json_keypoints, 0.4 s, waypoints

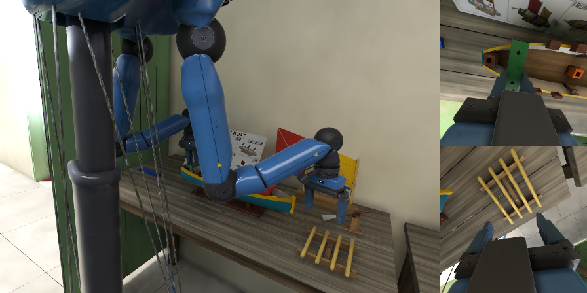R 433 -398 162, 13 -7 -99, 0 -100 7, 94. L 330 201 142, 16 6 -99, 38 -93 0, 31. Base. Camera -250 -749 529, 59 77 -26, 80 -59 7
{"right": {"points": [417.6, -390.5, 281.0, 433.0, -341.5, 158.5, 432.5, -455.3, 166.0]}, "left": {"points": [311.0, 193.0, 260.3, 339.8, 177.0, 142.2, 320.5, 224.1, 142.1]}, "base": [0.0, 0.0, 0.000]}

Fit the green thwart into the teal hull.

{"right": {"points": [417.8, -390.5, 280.9, 433.2, -341.6, 158.4, 432.7, -455.3, 165.9]}, "left": {"points": [311.2, 192.4, 249.5, 335.0, 191.5, 131.5, 327.3, 210.0, 131.5]}, "base": [0.0, -0.1, 0.000]}
